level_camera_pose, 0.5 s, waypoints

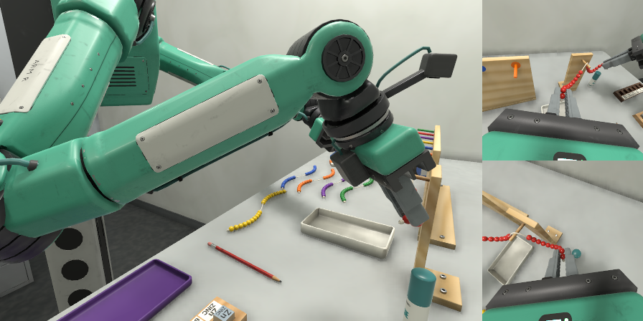R 205 150 305, 57 82 4, 7 0 -100, 11. L 250 141 512, 45 45 -77, -86 0 -50, 11. Camera 313, 0 27 96, 100 1 0
R551538326557582504507500400011 L563535378545545423414500450011

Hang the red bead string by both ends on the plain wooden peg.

R552554335560580500501500400000 L557546375546542422414500450000
